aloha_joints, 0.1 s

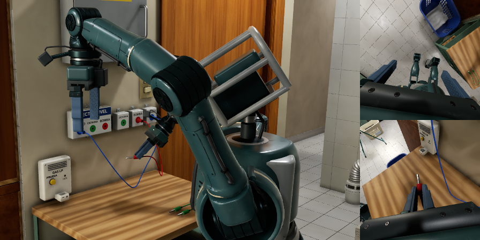R joints 84 107 -81 97 -59 57 -42, 405 -537 183, 64 30 -71, 42 -91 -1, 13. L joints 160 22 -127 75 -31 107 -140, 387 154 468, 0 0 -100, 0 -100 0, 110. Torso joints 228. Base. Camera 85 1125 690, 10 -97 -21, -99 -10 2
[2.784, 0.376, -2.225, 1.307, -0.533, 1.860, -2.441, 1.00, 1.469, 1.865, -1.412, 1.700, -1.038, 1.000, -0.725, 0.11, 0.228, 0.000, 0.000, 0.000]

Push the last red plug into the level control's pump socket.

[2.784, 0.380, -2.226, 1.318, -0.534, 1.852, -2.439, 1.00, 1.515, 1.868, -1.388, 1.766, -1.212, 0.970, -0.442, 0.00, 0.230, 0.000, 0.000, 0.000]
